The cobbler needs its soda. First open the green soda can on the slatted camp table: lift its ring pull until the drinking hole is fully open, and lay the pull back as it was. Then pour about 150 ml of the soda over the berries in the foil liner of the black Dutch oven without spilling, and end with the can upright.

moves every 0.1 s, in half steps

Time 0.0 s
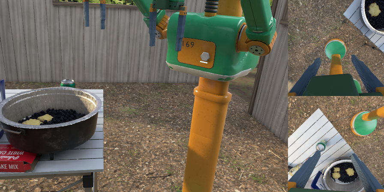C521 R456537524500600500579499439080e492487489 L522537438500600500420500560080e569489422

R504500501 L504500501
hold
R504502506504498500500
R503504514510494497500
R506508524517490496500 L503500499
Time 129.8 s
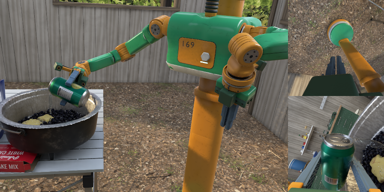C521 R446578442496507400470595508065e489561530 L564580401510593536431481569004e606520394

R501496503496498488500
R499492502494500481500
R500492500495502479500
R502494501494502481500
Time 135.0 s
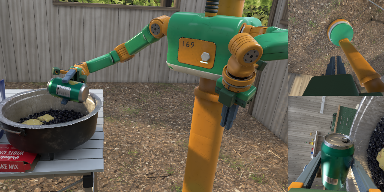C521 R445577443497502400491600502064e489562528 L564580401510593536431481569004e606520394

hold
hold
hold
hold
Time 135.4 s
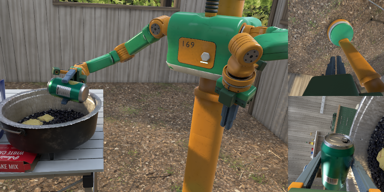C521 R445577443497502400491600502064e489562528 L564580401510593536431481569004e606520394

hold
hold
hold
hold
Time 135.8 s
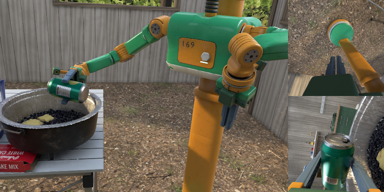C521 R445577443497502400491600502064e489562528 L564580401510593536431481569004e606520394

hold
hold
hold
hold
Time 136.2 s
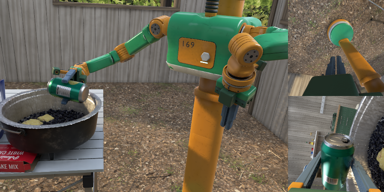C521 R445577443497502400491600502064e489562528 L564580401510593536431481569004e606520394

hold
R506502500503500514500
R506506500508500529500
R506508500510498536500
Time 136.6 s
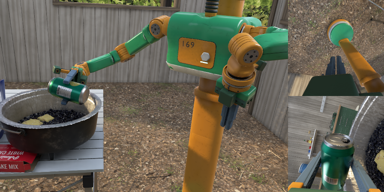C521 R445577442497504400481598505064e489562529 L564580401510593536431481569004e606520394

R506508500510498536500
R506508500511500534500
R504508501509500531500
R502504501506500528500
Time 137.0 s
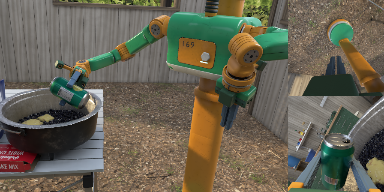C521 R446579442495511401458590512064e490561530 L564580401510593536431481569004e606520394

R502500501504500523500
R502498501504500512500
hold
R502498501500500500500
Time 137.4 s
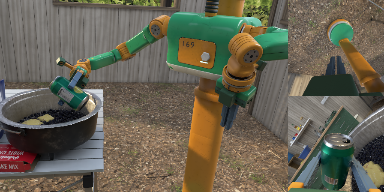C521 R446580442494513401449585514064e490561531 L564580401510593536431481569004e606520394

hold
hold
hold
hold
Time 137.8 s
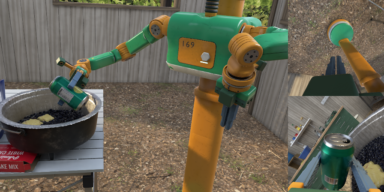C521 R446580442494512401449585514064e490561531 L564580401510593536431481569004e606520394

hold
hold
hold
hold
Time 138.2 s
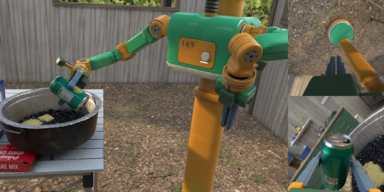C521 R446580442494512401449585514064e490561531 L564580401510593536431481569004e606520394

hold
hold
hold
hold
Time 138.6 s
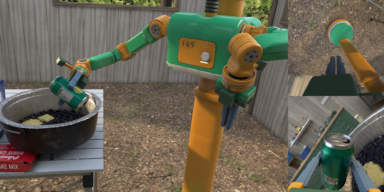C521 R446580442494512401449585514064e490561531 L564580401510593536431481569004e606520394

hold
hold
hold
hold
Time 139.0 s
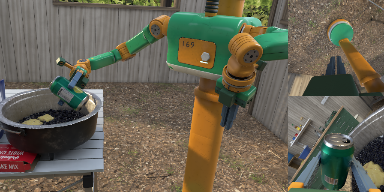C521 R446580442494512401449585514064e490561531 L564580401510593536431481569004e606520394

hold
hold
hold
hold
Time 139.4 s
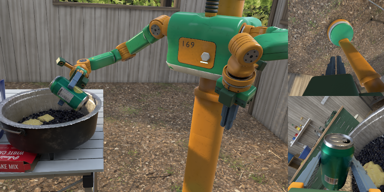C521 R446580442494512401449585514064e490561531 L564580401510593536431481569004e606520394

hold
hold
hold
hold
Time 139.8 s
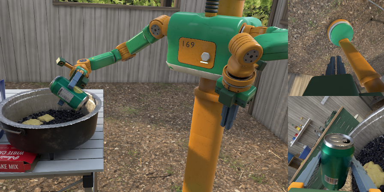C521 R446580442494512401449585514064e490561531 L564580401510593536431481569004e606520394

hold
hold
hold
hold
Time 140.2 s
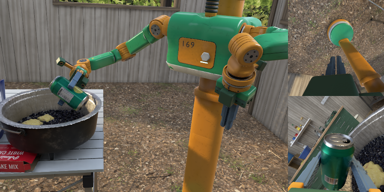C521 R446580442494512401449585514064e490561531 L564580401510593536431481569004e606520394

hold
hold
hold
hold
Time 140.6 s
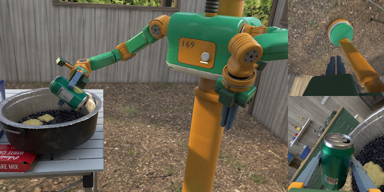C521 R446580442494512401449585514064e490561531 L564580401510593536431481569004e606520394

hold
hold
hold
hold
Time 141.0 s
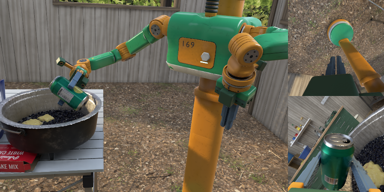C521 R446580442494512401449585514064e490561531 L564580401510593536431481569004e606520394

hold
hold
hold
hold
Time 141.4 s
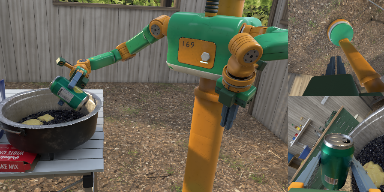C521 R446580442494512401449585514064e490561531 L564580401510593536431481569004e606520394

hold
R502494501503500510500
R499488502505500521500
R497484503508500529500
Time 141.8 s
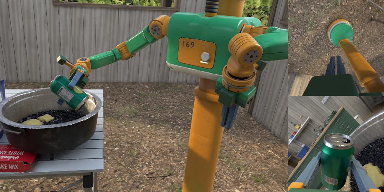C521 R445579442493514401443581515064e490560532 L564580401510593536431481569004e606520394

R497480503508500535500
R497478503509500538500
R495478502509500538500
R494480504509498538500
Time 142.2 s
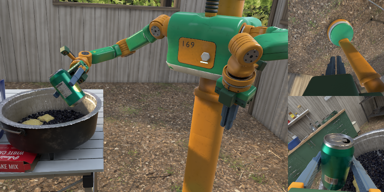C521 R444575443489519402424562521064e489557534 L564580401510593536431481569004e606520394

R492480503509498538500
R490482505509500538500
R488484504509500538500
R488486504509500538500
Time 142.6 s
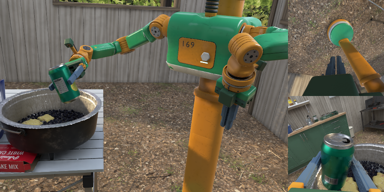C521 R441571443484522404410538524064e489555536 L564580401510593536431481569004e606520394

R487488506511500538500
R487486506511500538500
R487486512510502536500
R483486540508512529500
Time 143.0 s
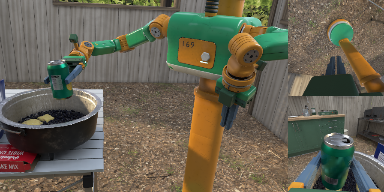C521 R438569445477524406404510526064e489553537 L564580401510593536431481569004e606520394

R476488574507522522500
R473490599504528512500
R473492610500532504500
R474496614498536499500
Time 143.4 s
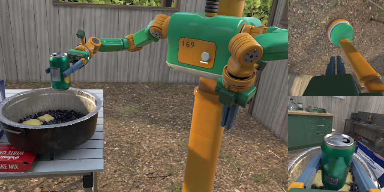C521 R433567460461524411408499540064e500554545 L564580401510593536431480569004e606520394

R473496616498536499500
R475498617500536500500e559514514
R475500617500536500500e555524502
R476502619498536499500e548522499
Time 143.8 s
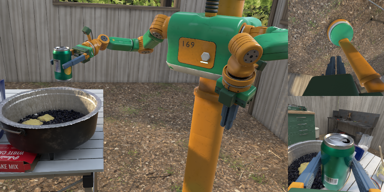C521 R427566487438524426423499564064e513557548 L564580401510593536431480569004e606520394

R476506619498534499500
R479512618500534500500
R480520614500534500500
R482546598500530500500
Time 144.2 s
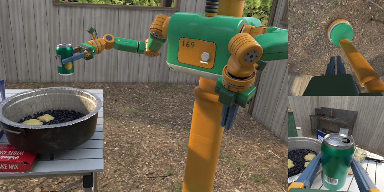C521 R422569511422524442440499580064e520559548 L564580401510593536431481569004e606520394

R487576574498524499500
R494600545499518497500
R499612521
R500610511501506498500
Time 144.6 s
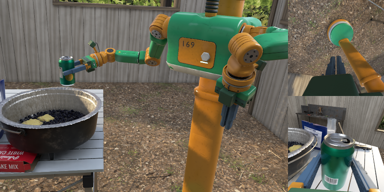C521 R420587522415523452451499587064e520569540 L564580401510593536431481569004e606520394

R502602507501504498500
R502582505
R503558503501502498500
R503530503
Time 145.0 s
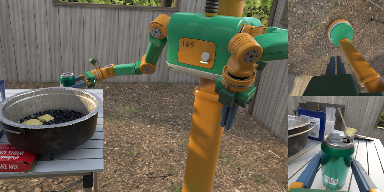C521 R420605523414523454453500588064e515575532 L564580401510593536431481569004e606520394

R504510501
hold
hold
hold
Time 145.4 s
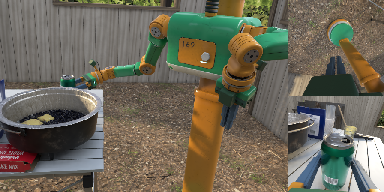C521 R420606523414524454453500588064e515575532 L564580401510593536431481569004e606520394

hold
hold
hold
hold
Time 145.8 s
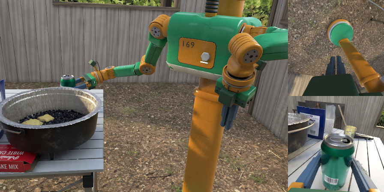C521 R420606523414524454453500588064e515575532 L564580401510593536431481569004e606520394

hold
hold
hold
hold
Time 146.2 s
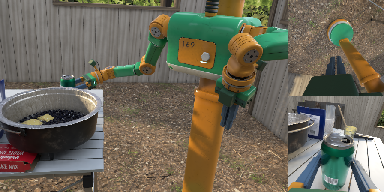C521 R420606523414524454453500588064e515575532 L564580401510593536431481569004e606520394

hold
hold
hold
hold
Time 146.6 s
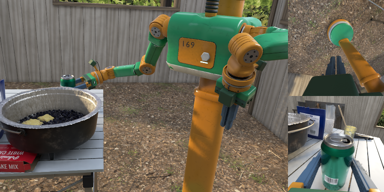C521 R420606523414524454453500588064e515575532 L564580401510593536431481569004e606520394

hold
hold
hold
hold
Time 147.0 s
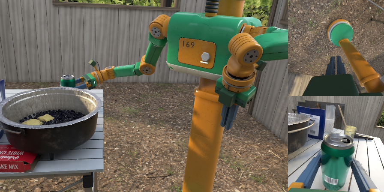C521 R420606523414524454453500588064e515575532 L564580401510593536431481569004e606520394

hold
hold
hold
hold
